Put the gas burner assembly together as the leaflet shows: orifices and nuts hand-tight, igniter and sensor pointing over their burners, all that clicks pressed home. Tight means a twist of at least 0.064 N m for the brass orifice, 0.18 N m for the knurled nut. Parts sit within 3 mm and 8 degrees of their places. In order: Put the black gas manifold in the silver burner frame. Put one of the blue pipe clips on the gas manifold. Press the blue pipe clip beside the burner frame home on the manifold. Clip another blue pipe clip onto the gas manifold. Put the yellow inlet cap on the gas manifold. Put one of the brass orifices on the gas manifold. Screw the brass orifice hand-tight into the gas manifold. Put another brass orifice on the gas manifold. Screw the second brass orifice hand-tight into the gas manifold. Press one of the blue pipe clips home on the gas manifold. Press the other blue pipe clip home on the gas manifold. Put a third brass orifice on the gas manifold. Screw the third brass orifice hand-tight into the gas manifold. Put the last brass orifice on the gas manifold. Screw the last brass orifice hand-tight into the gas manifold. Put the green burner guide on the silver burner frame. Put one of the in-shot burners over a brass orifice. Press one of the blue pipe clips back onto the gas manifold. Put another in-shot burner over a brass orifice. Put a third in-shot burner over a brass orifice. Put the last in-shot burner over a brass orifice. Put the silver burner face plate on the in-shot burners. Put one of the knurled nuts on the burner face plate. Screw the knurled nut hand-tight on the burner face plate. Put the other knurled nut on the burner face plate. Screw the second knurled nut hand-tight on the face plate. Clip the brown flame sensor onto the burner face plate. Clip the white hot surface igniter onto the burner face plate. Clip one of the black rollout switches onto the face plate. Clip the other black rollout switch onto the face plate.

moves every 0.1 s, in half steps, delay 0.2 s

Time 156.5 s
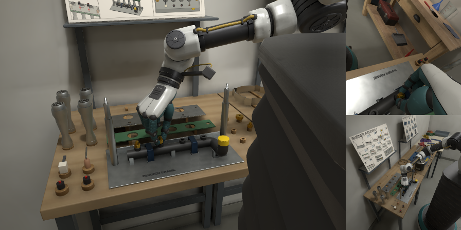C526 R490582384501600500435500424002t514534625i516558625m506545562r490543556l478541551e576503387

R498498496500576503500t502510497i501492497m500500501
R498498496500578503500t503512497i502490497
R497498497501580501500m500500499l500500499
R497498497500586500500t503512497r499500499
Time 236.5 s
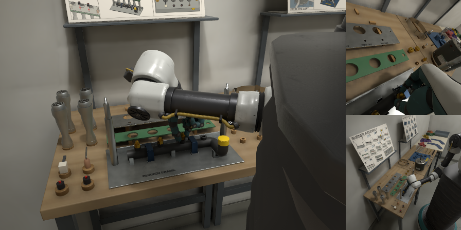C526 R505582389500600499564500577005t516532624i515561625m506544574r491540565l478539559e558535331

R500498500500566500500t499508497i501494498m500500498l501500499
R500496500501554499500t500502500i500499500m500500502r500500501l500500502
R501496499501518499500t502498501i500502501r500500502
R500496497500466500500t502497500i499503500
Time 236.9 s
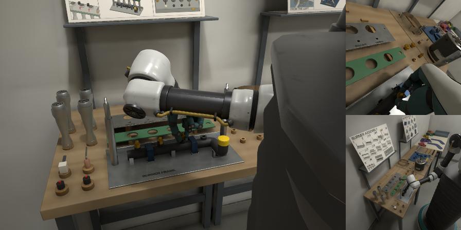C526 R505582388500600499579500561002t515534624i516559624m506544571r491540562l479540557e555535332

R500496497499434501500t500503499i500501500m500500502r499500503l500500502
R500496497500444500500t499508498i500496499m500499500r499501501l501500500
R501498499501482501500t500512497i502491498m500500497r500500497l501500497
R499498499501534501500t500512497m500500497r500500497l501500497
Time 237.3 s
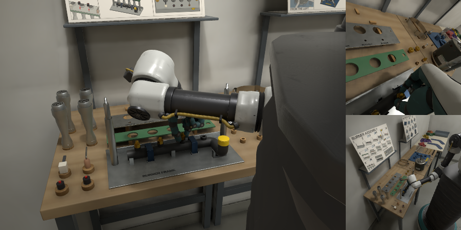C526 R505582388500600499563500577005t516532624i516560625m506544574r490540565l478539559e558535331

R500498500500566500500t500509498i501493498l500500499
R499498499500554497500t500503499i500499499m500499501r500500502l500500501
R500496500500518497500t501498500i499502500m500500502l500500502
R501496499500466500500t502498500i499503500m500500502
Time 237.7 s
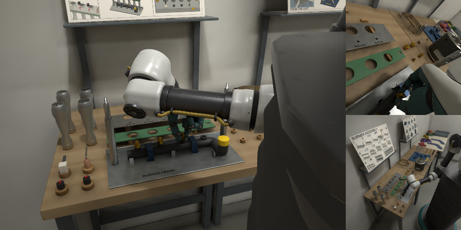C526 R505582388500600500576501566002t515534624i517559625m507544571r490540563l479540557e556535332

R501496499500434500500t500502500m500500502r500500502l500500502
R501498496500444500500t500507498i500497499m499500500r500501500l501500500
R500498497501482501500t500512497i501492498m500500497r500500497l500500497
R500498497501532501500t500512497i501492498r500500497l501500497
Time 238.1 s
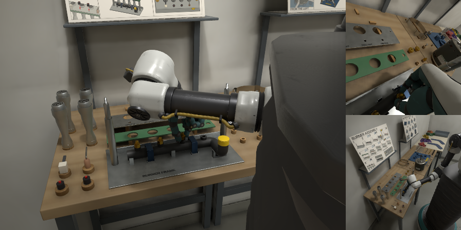C526 R505582389501600499564500577005t516532625i516561625m507544573r490540565l479539559e558535331

R500498500500566500500t500509498i501494499l500500499
R500498500499554499500t500502499i500499499m500500501r500500501l500500501
R500496500499518499500t501498500i500502500m500500502r500500502l500500502
R501496499500466500500
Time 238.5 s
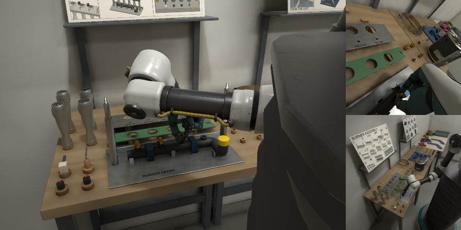C526 R505582388500600500579500561002t515534624i516559625m507544570r490540562l479540557e556535332

R500496497501434501500t500502500i500503501m500500502r500500502l500500502
R501498496500444500500t500507499i500498500m500500501r500501500l500500501
R500498497500480500500t500511497i501493498m500500497r500500497l500500497
R499498499500534500500t500512496i501492497l501500497
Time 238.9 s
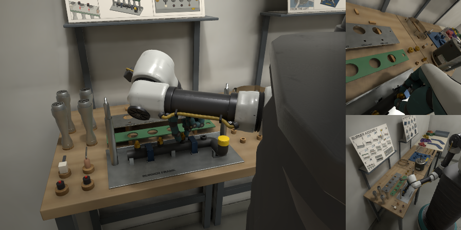C526 R505582388500600499564500577005t516532625i516561625m507544573r490540565l479539559e558535331

R500498500501566499500t500508497i501494498m500500498r500500498l501500499
R500496500501556499500t500502500i500499500m500500502r500500501l500500502
R500496500501518499500t501498501i500502501r500500502
R501496499500466500500t502498500i500503500m500500502
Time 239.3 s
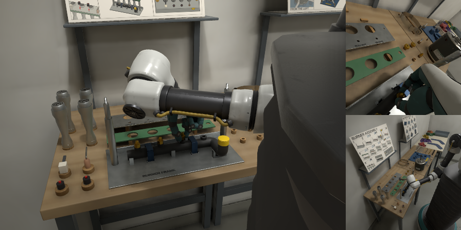C526 R505582388500600500579500561002t515534624i516559624m507544570r490540562l479539557e555535332

R501496499500432500500t500503499i499502500m499500502r500500503l500500502
R503498497500444500500t499508498i500496499m499500500r500500501l501500500
R500498497500482500500t500512497i501492498m500500497r500500498l501500497
R500498497500534500500t499513497i501492498l501500497
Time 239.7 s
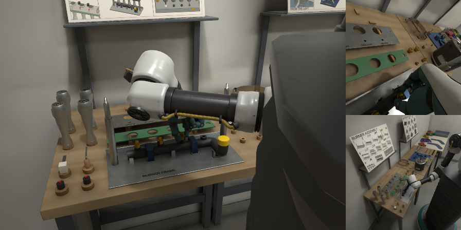C526 R505582389501600500563500577005t517532624i516561624m506544573r490540565l478539559e558535331

R500498500500566500500t499509497i501494498l500500499
R500496500500554500500t500502499i500498499m500500501r500500501l500500501
Rt501498500i500502500m499500502r500500502l500500502
Rt502498500
